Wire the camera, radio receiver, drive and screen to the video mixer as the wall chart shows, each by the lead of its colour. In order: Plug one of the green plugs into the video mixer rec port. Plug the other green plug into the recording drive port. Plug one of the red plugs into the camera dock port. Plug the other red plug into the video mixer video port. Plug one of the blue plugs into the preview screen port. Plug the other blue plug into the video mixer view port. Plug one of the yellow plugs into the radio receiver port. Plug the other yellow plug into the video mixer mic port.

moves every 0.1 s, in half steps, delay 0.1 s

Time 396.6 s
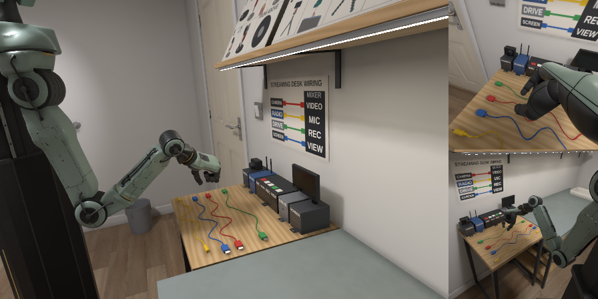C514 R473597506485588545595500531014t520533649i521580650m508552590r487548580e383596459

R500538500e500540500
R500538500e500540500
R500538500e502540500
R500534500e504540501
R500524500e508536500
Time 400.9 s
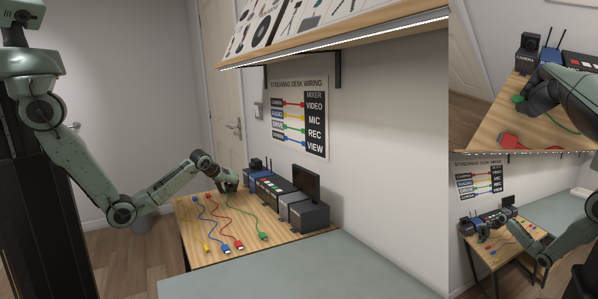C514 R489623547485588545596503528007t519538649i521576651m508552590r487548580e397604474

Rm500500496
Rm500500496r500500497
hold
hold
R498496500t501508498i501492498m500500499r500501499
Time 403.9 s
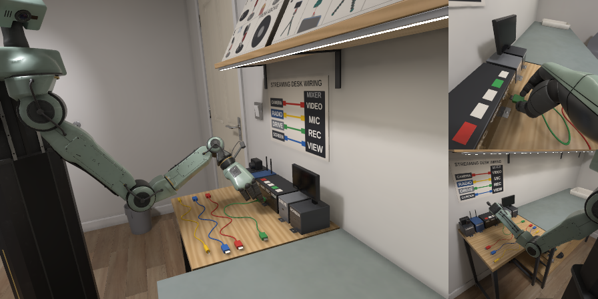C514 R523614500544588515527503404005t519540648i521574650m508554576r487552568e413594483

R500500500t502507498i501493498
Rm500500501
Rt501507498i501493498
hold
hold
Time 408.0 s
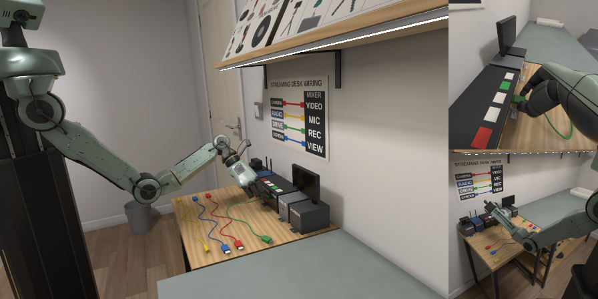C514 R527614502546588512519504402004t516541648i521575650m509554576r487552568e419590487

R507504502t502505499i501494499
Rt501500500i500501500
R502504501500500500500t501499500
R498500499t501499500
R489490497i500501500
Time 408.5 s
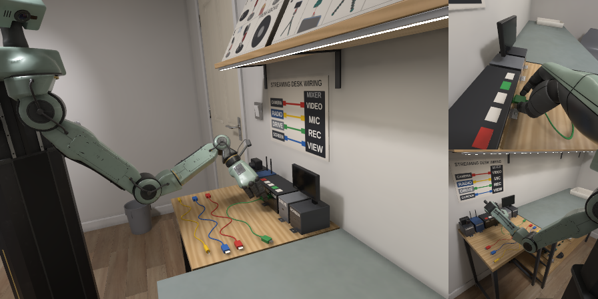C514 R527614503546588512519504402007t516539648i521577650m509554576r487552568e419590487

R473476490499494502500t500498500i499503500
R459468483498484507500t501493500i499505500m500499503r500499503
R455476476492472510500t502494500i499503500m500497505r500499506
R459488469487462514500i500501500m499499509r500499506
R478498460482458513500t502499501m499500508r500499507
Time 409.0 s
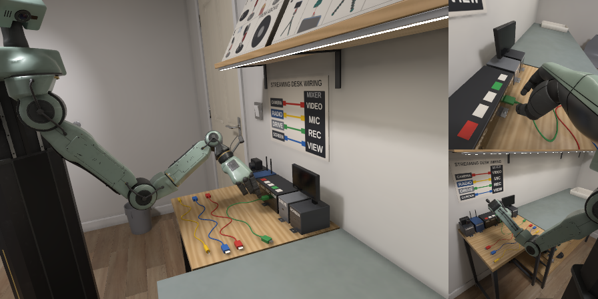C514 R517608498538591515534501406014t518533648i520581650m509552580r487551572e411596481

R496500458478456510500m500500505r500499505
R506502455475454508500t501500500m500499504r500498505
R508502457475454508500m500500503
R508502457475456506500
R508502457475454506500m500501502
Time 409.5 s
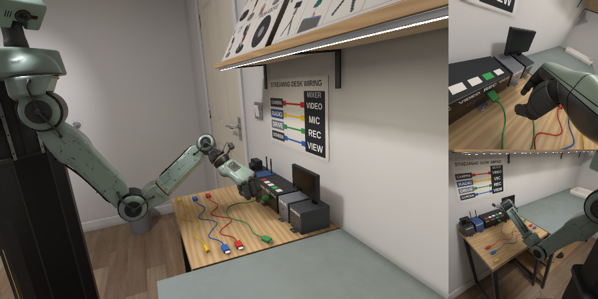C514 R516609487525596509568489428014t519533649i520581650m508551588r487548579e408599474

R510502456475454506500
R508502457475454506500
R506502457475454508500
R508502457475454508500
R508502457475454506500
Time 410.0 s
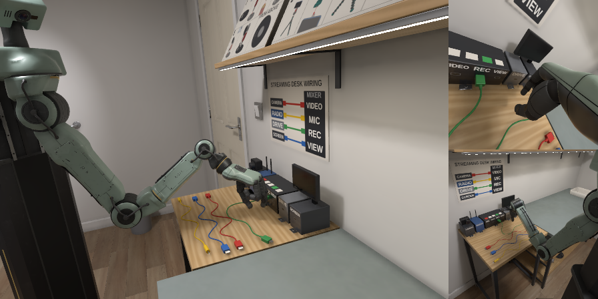C514 R518609473516598492595482473015t519533649i520581650m508552589r487548580e406602465

R506504457475456506500
R506504457477456508500
R506502457475454508500
R506502457475454506500
R506504457477454506500
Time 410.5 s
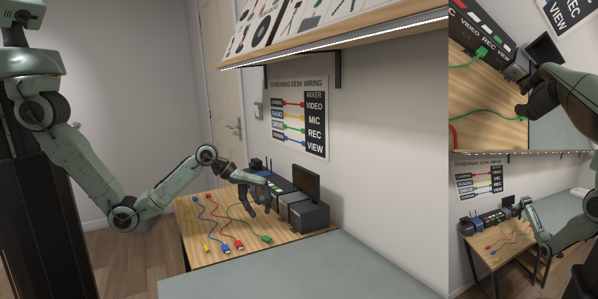C514 R520610462516596477598488516015t519533649i520581650m508552589r487548580e408601460

R505508453477456506500
R505514453478460503500
R505520453484466500500
R504522456489472497500
R502520465493480496500
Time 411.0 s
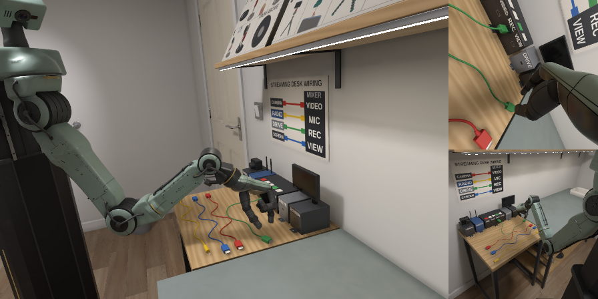C514 R522613449525590465584498554015t519533649i520581650m508552589r487548580e409600454

R501514477495488495500
hold
R500502498
hold
hold
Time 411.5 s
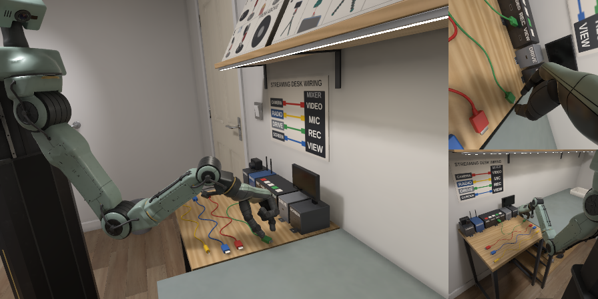C514 R522616443531588464578498563015t519533649i520581650m508552589r487548580e407601451

R497506505500498500500
R492514510
R491524513500496500500
R493530512
R496526507
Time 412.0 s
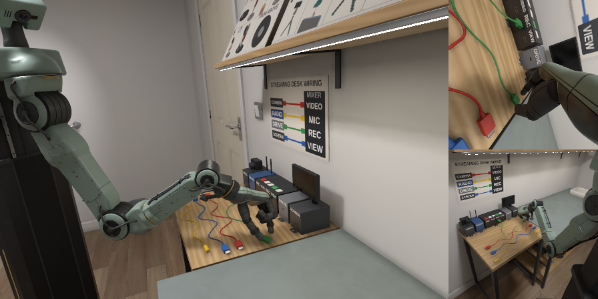C514 R521621446532588465576499565015t519533649i520581650m508552589r487548580e404603452

R498516500
R498508500
hold
hold
Rt501501501i500497500
Rt501504500i501494500
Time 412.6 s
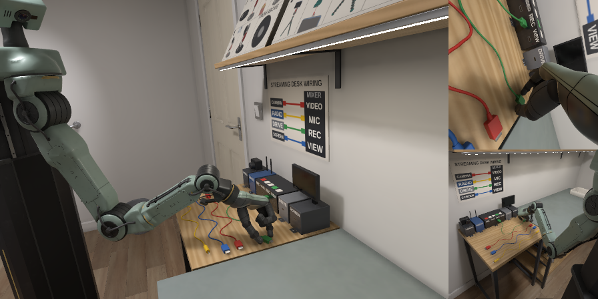C514 R520623446532588465576498565015t519533648i520581650m508552589r487548580e403603452

Rt501505500
Rt501506500i501493500
Rt501505500i501493500
R500504498t500504500i501492499
Rt501502499i501495498
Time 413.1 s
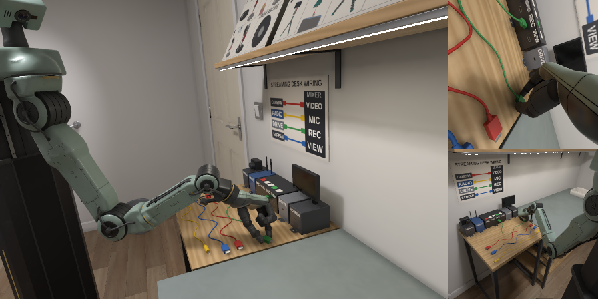C514 R520622446532588465576498565007t519538649i521575651m508552590r487548580e403603452

Rt500504499i501493498m500500497r500501498
Ri501494498m500500496r500500497
Rr500500496
Rt501504499m500500496r500500496
hold
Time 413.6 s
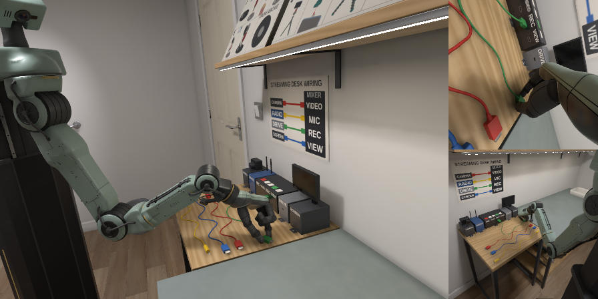C514 R520623446532588465576498565007t519538649i521574651m508552586r487548576e403603452

hold
R500496498t501508498i501491498m500500499r500501499
R500484498500498502500t502514496i502486496m500500497r500501498
R501468504500492500500m500500496r500501497
R500458510500484500500t501509497i501491497r500501497
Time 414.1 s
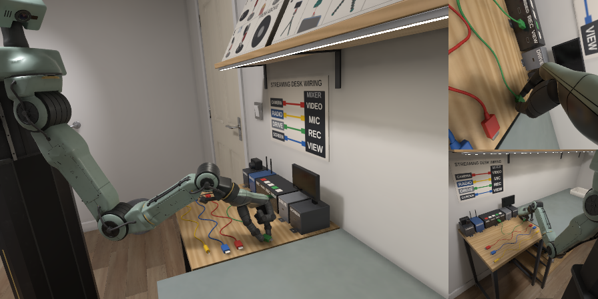C514 R520619446533588466574498567006t519538649i521573651m508553581r487550572e404603452

R501454520500470500500t501507498i501493498m500500497r500501497
R500456527500458502500t501508498i501492498m500501497r500501497
R501470531500450502500t501510497i501490497
R504482534500446500500t502512497i502489497m500501498
R504494534500446502500t502513496i502487496
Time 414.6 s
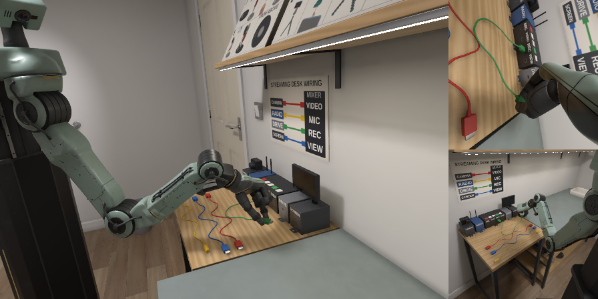C514 R521610455544588481542499591006t519538648i521573650m508554577r487551568e413598448

R502500534502446501500t502514496i502486495r500501499
R503504536502446501500t502516496i503484495
R505504536500446502500
R506504533500448502500
R510504531502452501500i502484495
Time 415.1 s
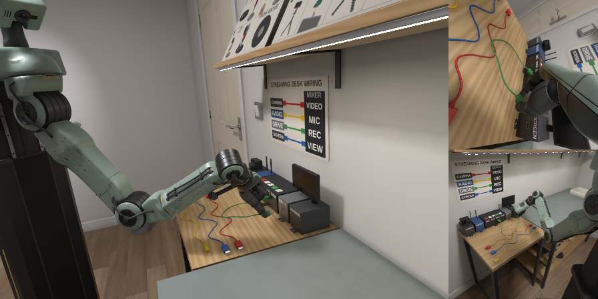C514 R523610465547588505492499600006t519539649i522573651m508554576r487552567e424590446

R517506527502464500500
R524510523500476500500
R529512518500486502500
R531512511500494500500
R524510506500498500500
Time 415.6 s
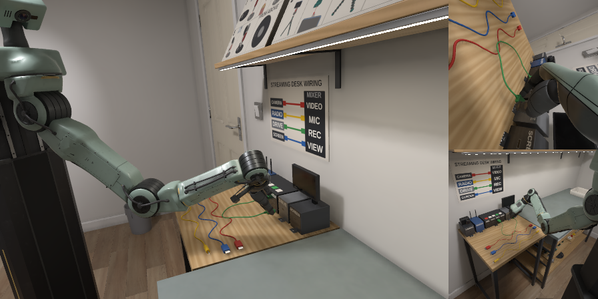C514 R530613471544588515471498596006t519539649i522573651m508554576r487552567e435581446

R514506505500498500500
Rt502513496i501486496m500500499
Rt502508498i501491498
Rt502507498i501492498
Rm500500501
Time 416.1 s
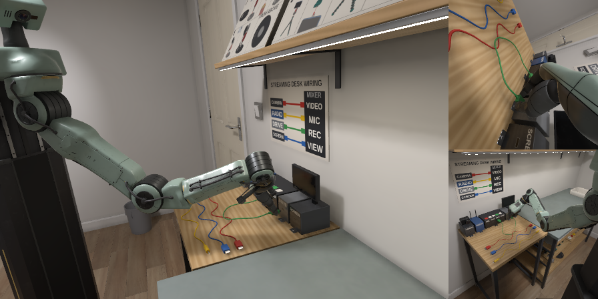C514 R531614472544588516470498595006t520539649i521574651m508554575r487552567e437579447

Rt501507498r500499501
hold
R502500500
R507498502
R512496505
R512496505
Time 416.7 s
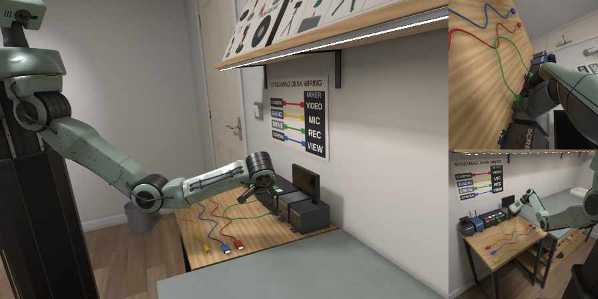C514 R532614472544588516470498595007t520538649i521574651m508554576r487551568e438578447

R509498502
R506500501
R506502501
R507500502502502500500
R507500502t500508498
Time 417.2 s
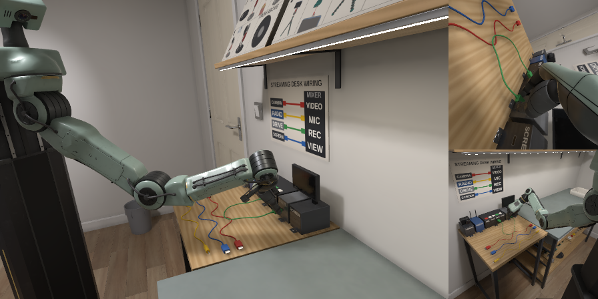C514 R534614473544588516470498595007t520538649i521574651m508554576r487551568e439577447

Rt500510497i501490497
Rt500511497i501488496
Rt500513497i502487496r500501499
Rt500514496i502485495m500500499
Rt500518494i503481494
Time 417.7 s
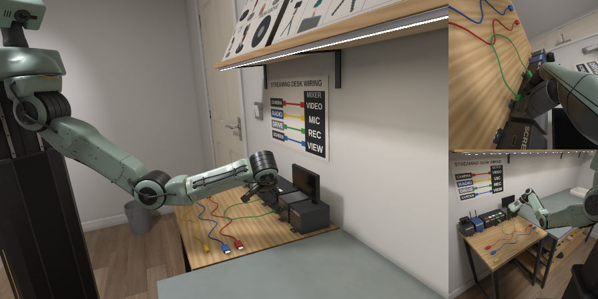C514 R535614473544588516470497595006t521539649i521573651m508554576r487552568e439577447

Rt501526490i504473489m499500500
Rt502527490
R506502501t502527490i505472489
R507502502
R509500502
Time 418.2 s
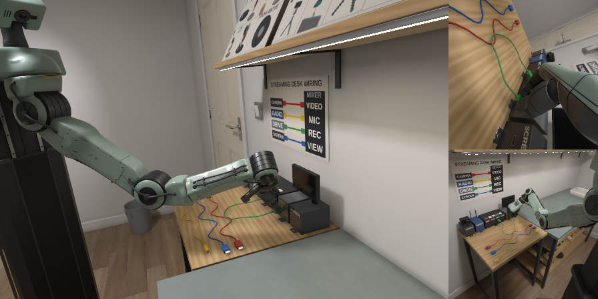C514 R535614473544588516470497595005t521540648i521573650m508554576r487552567e439576447

R509502502
R511502503
R511502503500502500500
R511502503
hold
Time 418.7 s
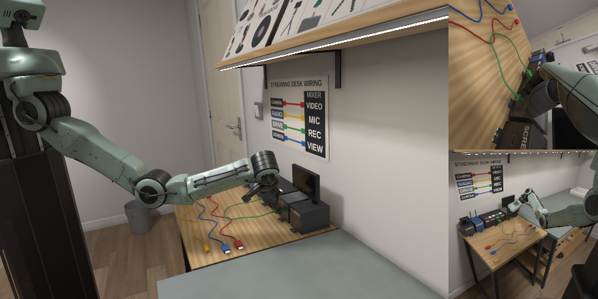C514 R535614474544589516471497596005t521540648i522573650m507554576r487552567e440576447

R513502503
hold
R513504503t499527490i504471488m501500499
R515504502
hold
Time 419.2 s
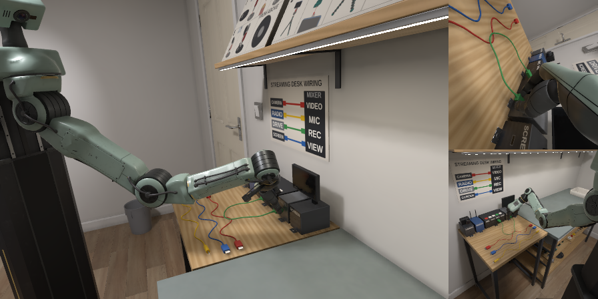C514 R537613474544588516471497596005t524539649i532572651m508554576r487552567e441574447

R506506507
R506506507t500530489i488477490
R508506506t502530489
hold
hold
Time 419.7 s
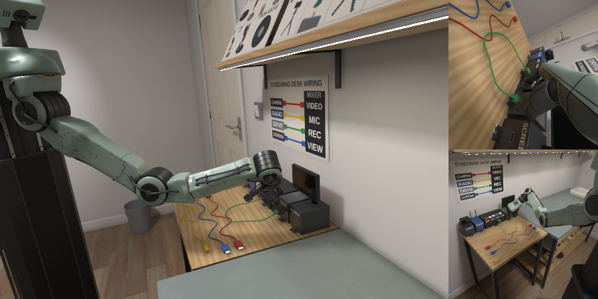C514 R537614473544589516472497596005t522537649i535569650m508554575r487552567e441574447

Rt504530489i493475488
hold
Rt501529489i497474488
Rt499528490i505472488
R509502502500502498500
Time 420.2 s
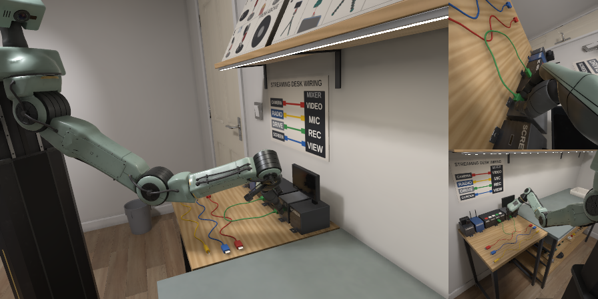C514 R537614474544589516471498596006t524538649i525572650m508554575r487552567e442574447

R503506505500504500500t496527490i499473488
R502506508500506500500
R502506508500504500500
R500508508500504500500i493475489
R500508508500504500500
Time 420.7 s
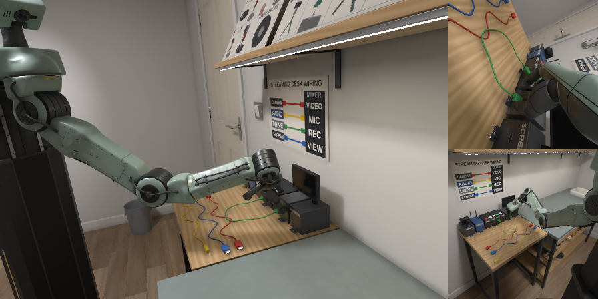C514 R538613474545588514475498597005t524537649i534570650m508554575r487552567e440575448

R502506508500498500500
R509502504500494498500i503472488
R513502501500494500500
R510502500502494500500
R508504500501494498500t498528490i501473488
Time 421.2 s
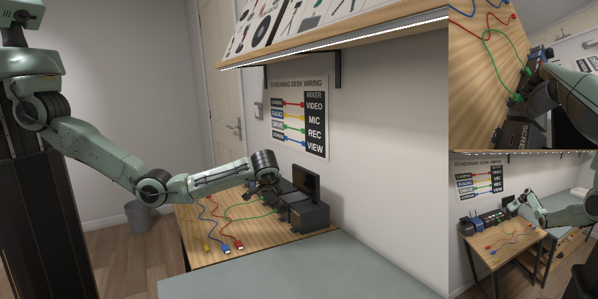C514 R537614475544589514474498597006t521538648i526571650m508554575r487552567e441575448

hold
Rt497527490
Ri506471487
R511502501500500500500t498523492i505475490
Rt499510498i502489497
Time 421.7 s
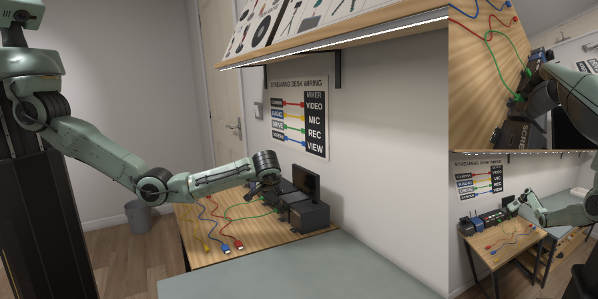C514 R537614474544589515472497596006t520538648i521571650m509554575r487552567e441574447

Rt500499500i499500500
R504504501i497500500
R502504500i499500500
R495496497t499500499i499500499
R488488495t499498500i499502499
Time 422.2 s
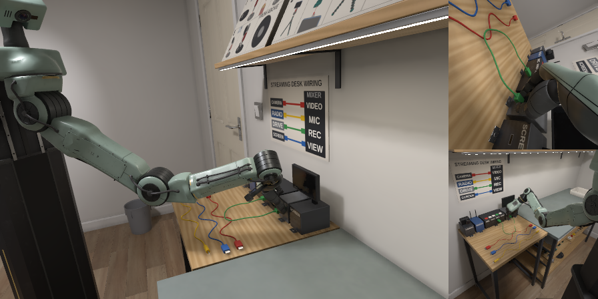C514 R538614475544589515472497596009t520536649i521574651m509554575r487552567e441575447

R473478492499506502500t500494500i499506499m500500502r500499502
R456470488498512507500t500495500i499507499m500500505r500497507
R443476495499522515500t500498500i499505500m500499509r500497508
R435488512503532520500i500501500m500499506r500498508
R434496535506538525500r500499506
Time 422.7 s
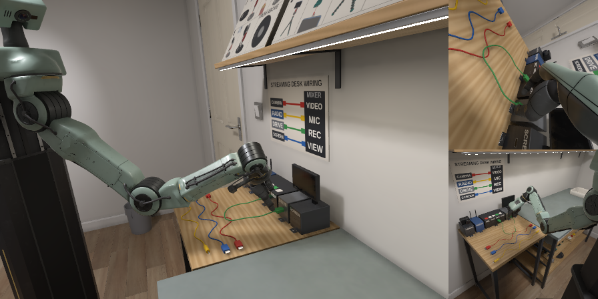C514 R527608473539592509485496599017t520531648i520581650m509553582r487549574e434582448

R439500554511542528500m499498505
R444504565513544530500r500500502
R444504567513544530500
R444502567513544530500m500501502
R444502567515544527500
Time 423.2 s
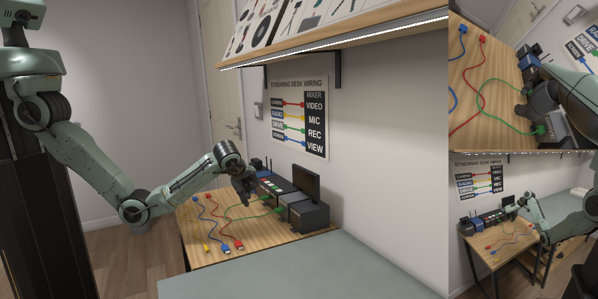C514 R509609489516598508529488595015t520532648i520580650m508551588r487548579e421594455

R444504565515542527500
R443504563515544529500m500501501
R443504563513544530500
R444506565513544528500
R444504565515544527500
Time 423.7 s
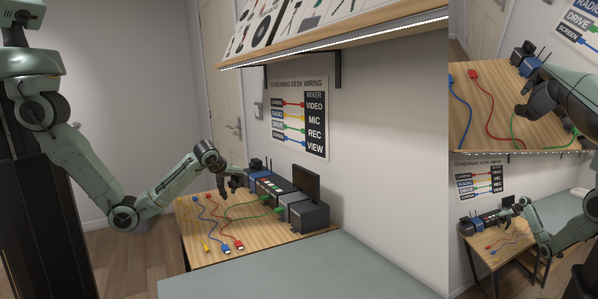C514 R491610510493598520572491569016t520532648i520580650m508552589r487548579e404603463

R443504563515544527500
R444508559513542526500
R446512557514538523500
R454518548514532517500
R461526541513526511500
